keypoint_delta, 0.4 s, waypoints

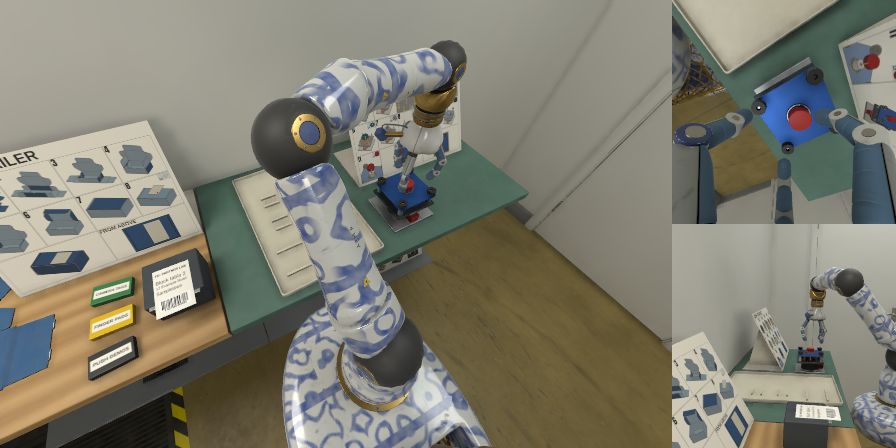R 186 455 497, 0 100 0, 51 0 86, 79, tips 0 -48 147, 41 24 147, -40 24 147. Base. Camera 613, 0 80 60, 100 0 0

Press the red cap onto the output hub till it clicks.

R487469452472500451529501545t500471499i526515499m473515499 B500500500
